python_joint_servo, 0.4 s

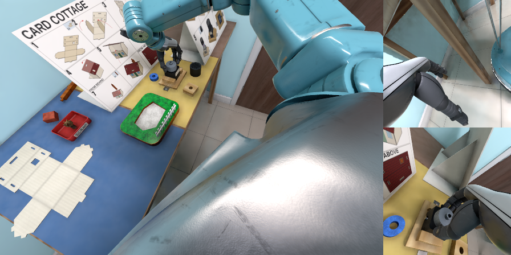R joints 115 37 -118 88 72 -94 132, 585 -326 854, 0 0 -100, 17 -99 0, 51, tips 15 14 124, 22 79 125, 4 80 125. L joints -38 56 -35 95 -96 -25 133, 108 347 507, 0 0 -100, -94 34 0, 96, tips 15 12 123, 21 -106 124, 4 -106 125. Torso joints 202. Base. Camera 160 -44 1235, 34 -32 -89, -69 -72 0
right.servo_j([2.006, 0.640, -2.058, 1.544, 1.261, -1.647, 2.303])
right.gripper.move(0.051)
right.move_thumb(0.015, 0.014, 0.124)
right.move_index(0.022, 0.079, 0.125)
right.move_middle(0.004, 0.080, 0.125)
left.servo_j([-0.660, 0.979, -0.607, 1.661, -1.681, -0.435, 2.327])
left.gripper.move(0.096)
left.move_thumb(0.015, 0.012, 0.123)
left.move_index(0.021, -0.106, 0.124)
left.move_middle(0.004, -0.106, 0.125)
torso.move(0.202)
base.move(0.000, 0.000, 0.000)

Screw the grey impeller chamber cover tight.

right.servo_j([2.109, 0.924, -2.152, 1.870, 0.963, -1.183, 1.674])
left.servo_j([-0.659, 0.978, -0.607, 1.660, -1.680, -0.433, 2.326])
